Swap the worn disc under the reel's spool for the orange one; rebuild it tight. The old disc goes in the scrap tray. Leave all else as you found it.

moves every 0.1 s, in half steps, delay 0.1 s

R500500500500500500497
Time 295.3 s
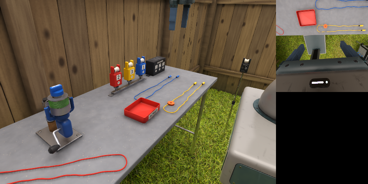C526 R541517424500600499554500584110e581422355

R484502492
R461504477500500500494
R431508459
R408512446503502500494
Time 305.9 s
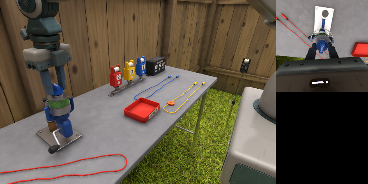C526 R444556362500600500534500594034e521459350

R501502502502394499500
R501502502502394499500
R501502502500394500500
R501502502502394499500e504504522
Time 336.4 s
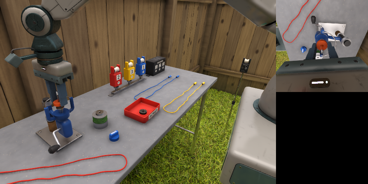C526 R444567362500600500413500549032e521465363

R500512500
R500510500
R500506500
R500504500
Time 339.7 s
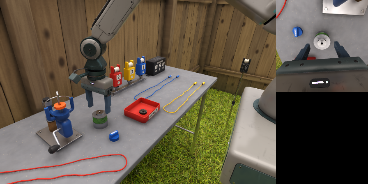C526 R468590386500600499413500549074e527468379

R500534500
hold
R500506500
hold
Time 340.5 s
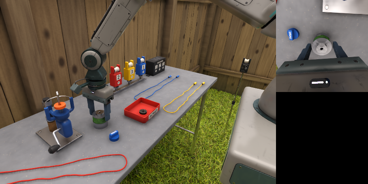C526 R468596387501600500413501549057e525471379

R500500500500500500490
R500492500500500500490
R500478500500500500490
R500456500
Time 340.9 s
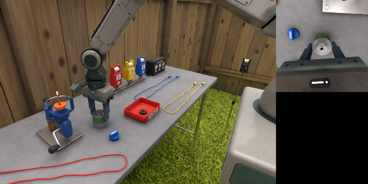C526 R467594387501600500413501549057e525470379

R500436500
R500416500
R500402500498500501500
R498394497
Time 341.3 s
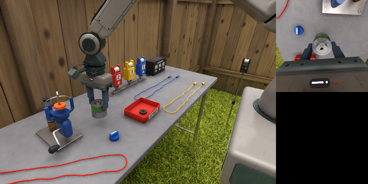C526 R468581387500600500413500549057e529463378

R495392494
R485396483
R474402474
R462412461
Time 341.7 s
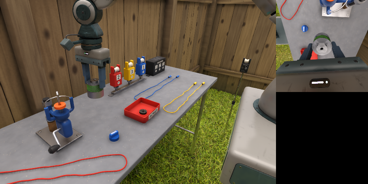C526 R465556384500600500413500549057e538450373

R449424448
R440442438
R433460432
R436478436
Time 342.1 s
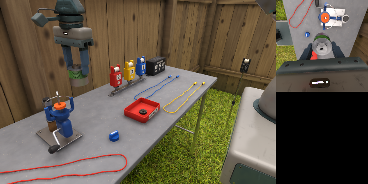C526 R453544372500600500413500549057e534451366

R444492444
R459508458
R476522473
R489532488
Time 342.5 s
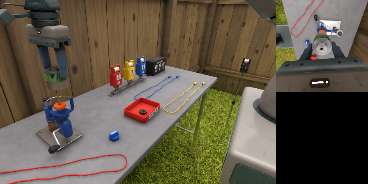C526 R444544363500600500413501549057e528455362

R496534498
R500526500
R500512500
hold
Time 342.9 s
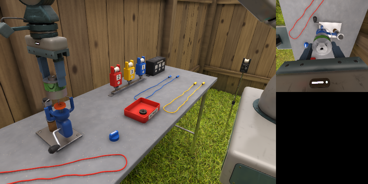C526 R443550362500600500413500549057e525459362

hold
R502500499
R503504500
R503508500
R503510500
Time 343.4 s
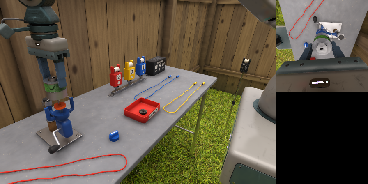C526 R444550362500600500413500549057e525459362

R502510499
R500510500
R500510500
R500510500
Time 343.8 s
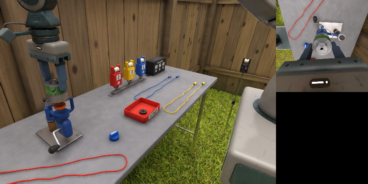C526 R444553362500600500413500549057e524459362

R500510500
R500510500
R500510500
R501508502
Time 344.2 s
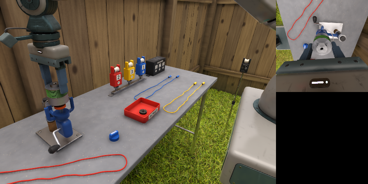C526 R444555362500600500413500549057e524461363

R501510502
R501510502
R500510500
R500510500
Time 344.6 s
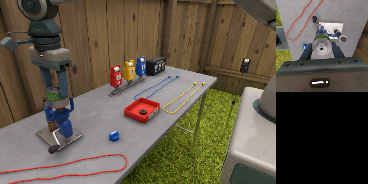C526 R444557362500600499413500549057e523461363

R502510499
R502510499
R500510500
R501512502
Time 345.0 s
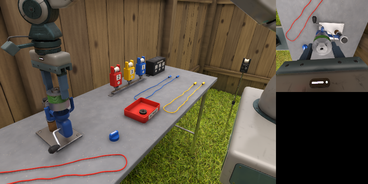C526 R444560362500600500413500549057e522463363

R501510502
R501510502
R500510500
R500510500
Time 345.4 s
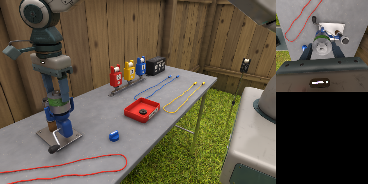C526 R444562362500600499413500549057e522463363

R500508500
hold
hold
R501502502500500500517
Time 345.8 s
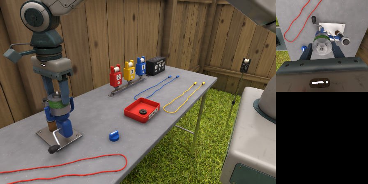C526 R444564362500600500413500549057e521464363

R501496502
R500472500
R502446499
R513438501
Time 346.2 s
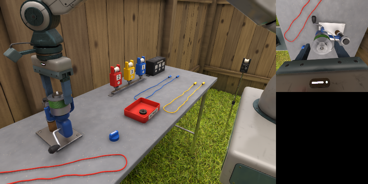C526 R444560362500600500413500549074e523462363

R530448503500500500497
R560470508
R591494513500500500493
R611522516
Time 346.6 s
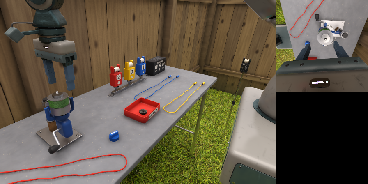C526 R450552363500600500413500549071e529454363

R615544515500500500495
R608564515
R597578514499500498493
R571598510
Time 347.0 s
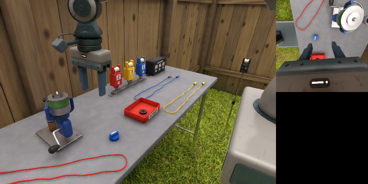C526 R475562366499600500413499549052e541444366

R546614506
R521618502
R508608501
R500582500
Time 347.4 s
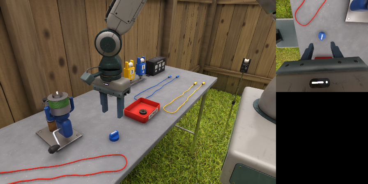C526 R484582367500600499413500549052e534451369

R500554500
R500526500
hold
hold
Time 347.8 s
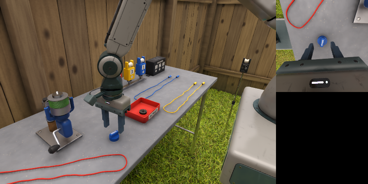C526 R484595367500600499413500549052e527460369

R500500500
R500502500
R500516500
R501532502503500500500
R500536503
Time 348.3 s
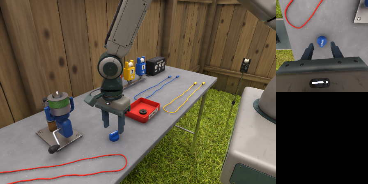C526 R484596367500600499413500549052e526461369

R498530501
R500524503
R501520502
R500512500
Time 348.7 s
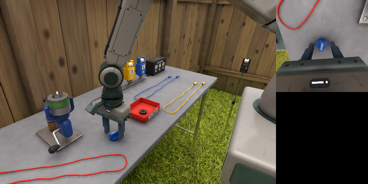C526 R484603368500600501413500549052e523465368

hold
hold
R500500500500500500460
R500500500500500500460
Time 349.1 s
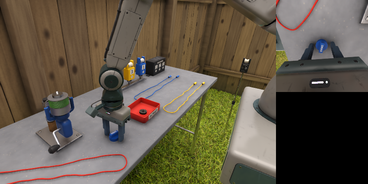C526 R484604368500600501413500549052e522467368

R502500499500500500460
R500500500500500500490
R500496500500500500490
R500484500500500500490
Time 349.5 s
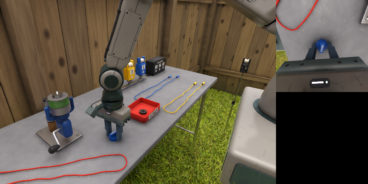C526 R484604368500600501413500549034e522467368

R500466500
R500440500
R500416500
R500392500497500500500
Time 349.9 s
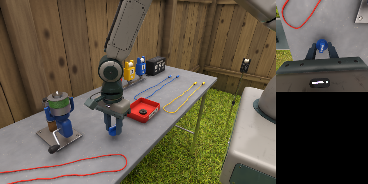C526 R484593368500600501413499549034e528458368

R497380500
R484376499
R464380494
R439396490
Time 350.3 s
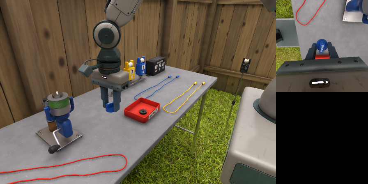C526 R480568367500600500413500549034e540445367

R416412487
R398430485
R388446483
R389470484
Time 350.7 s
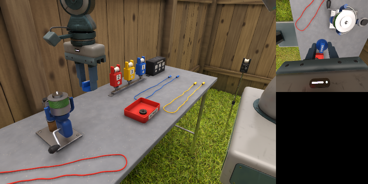C526 R464553365500600500413501549034e539446365

R398490485
R424510491501500502500
R452518495
R479514498
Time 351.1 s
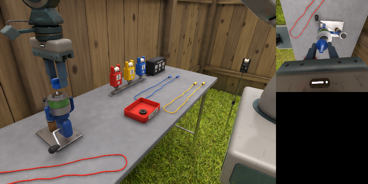C526 R444552362500600500413500549034e525459363

hold
hold
hold
R500502500
R502504499
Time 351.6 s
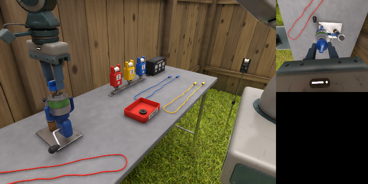C526 R444553362500600500413500549034e524460363

R503508500
R503508500
R503510500
R500508500
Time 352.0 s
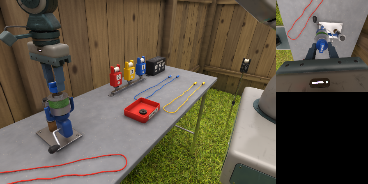C526 R444554362500600500413500549034e524460363

R500508500
R500508500
R502510499
hold
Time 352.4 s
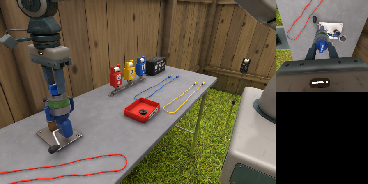C526 R444556362500600500413500549034e524461363

hold
R500504500500544500500
R500504500500590500500
R500504500500612500500
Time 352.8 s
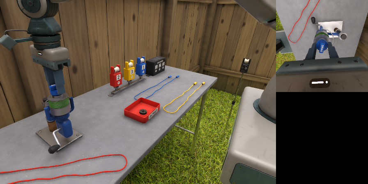C526 R444556362500600500431500572034e523460360

R500504500500614500500
R500504500500616500500
R498504501500616500500
R498504501501614502500
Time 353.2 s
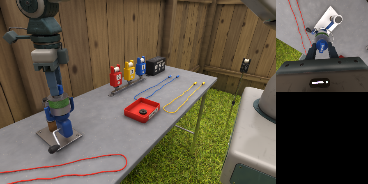C526 R444556362500600500495500600034e522459355

R498504501501614502500
R498504501500614503500
R498504501501610502500
R500502503500588500500
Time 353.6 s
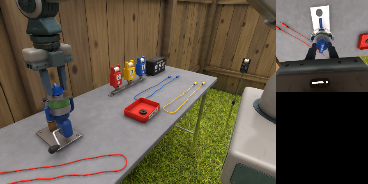C526 R444557361500600500568500573034e521459349

R500502503498562501500
R500502503500540500500
R500502503501528502500
hold
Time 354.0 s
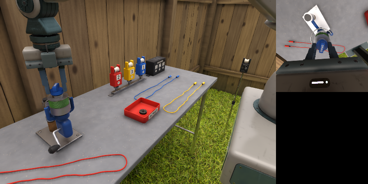C526 R444557361501600500592500540034e520459345

R500502503500506500500
hold
hold
R500490503500500500516
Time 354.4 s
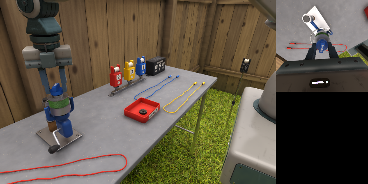C526 R444557361500600500594500535034e520459344

R498480501
R495476496
R489484485
R486496468
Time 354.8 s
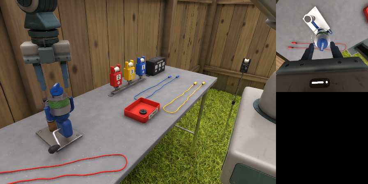C526 R443553361500600500594500535050e521458344

R486502453
R475502459
R462500478
R454502509
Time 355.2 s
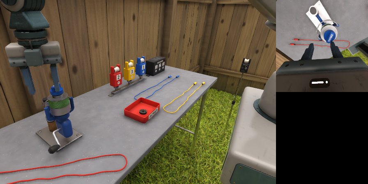C526 R439553354500600500594500535050e519460341

R456502532
R476500552
R498500558
R523500545
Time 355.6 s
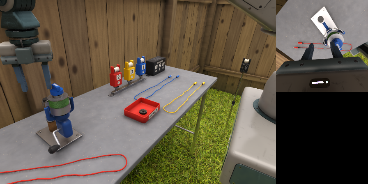C526 R432553360501600500594499535050e514469344

R539500526
R546498496
R543498471
R527500448
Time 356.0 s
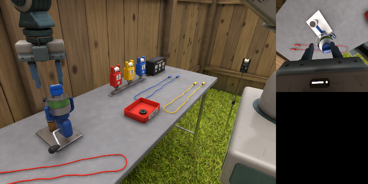C526 R440553364500600500594500535050e518463346

R506500441
R480500453500500500500
R463500473
R454502501
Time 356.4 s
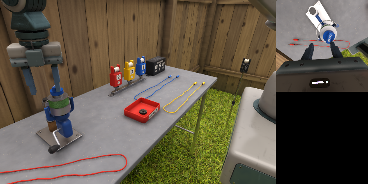C526 R439553354500600500594500535050e520460341

R456502527
R472500550
R494500559
R519500550
